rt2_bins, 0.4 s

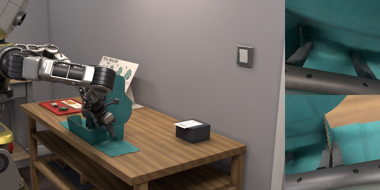R 459 -170 840, 49 0 -87, 0 -100 0, 3. L 460 1 816, 18 0 -98, -1 -100 0, 90. Base. Camera -421 -1636 1423, 56 79 -23, 82 -58 1

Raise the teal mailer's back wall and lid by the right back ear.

0 127 128 126 129 129 128 248 128 128 128 128 128 128 45 128 128 128
